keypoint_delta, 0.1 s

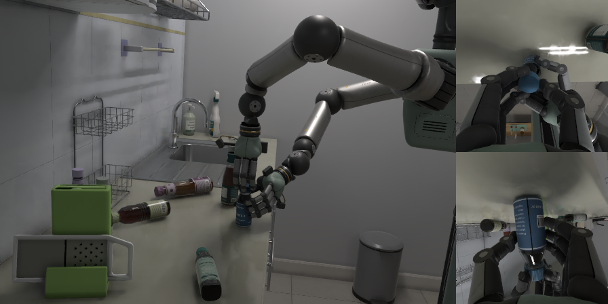R 78 438 1218, -71 45 -54, 60 -2 -80, 38, tips 0 -30 145, 23 26 146, 0 26 146, -23 23 146. L 76 374 1220, 0 100 0, 22 0 97, 29, tips 0 19 144, 23 -13 145, 0 -27 148, -23 -9 144. Base. Camera 502, 1 22 97, 100 -6 0

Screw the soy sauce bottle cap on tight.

R500502502510501486493501510t500526492i500483494m500484496r500487495 L500500499497500486501500516t500484494i500505498m500522494r500498501
